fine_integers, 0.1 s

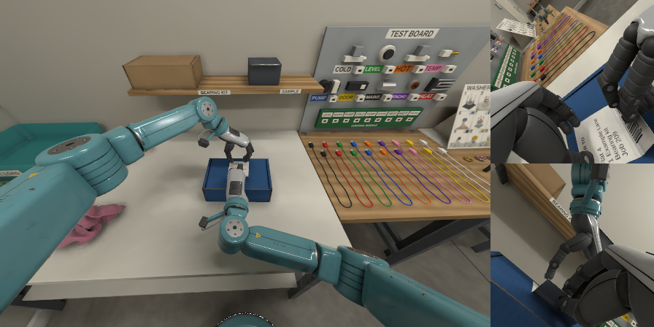R 539 27 903, 76 -6 -64, 64 -6 77, 0, tips 17 44 122, 22 53 124, 5 54 123. L 616 25 914, 5 3 -100, -16 99 2, 35, tips 15 -22 124, 21 -72 125, 4 -73 125. Base. Head 0 44. Camera 165 0 1328, 72 0 -70, 0 -100 0
53922,2689,90280,17627,16194,7609,0,1671,4370,12208,2249,5305,12439,484,5425,12343,61612,2537,91428,-2428,30841,378,3548,1511,-2180,12405,2094,-7204,12513,407,-7252,12536,0,0,0,5,7687

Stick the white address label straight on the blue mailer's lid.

53924,2690,90286,17628,16193,7613,0,1853,6150,11378,2008,3937,11819,491,4758,11985,61637,2422,89914,-2429,30831,359,3543,1525,-2148,12411,2091,-7222,12516,406,-7270,12542,-3,-4,2,18,7679
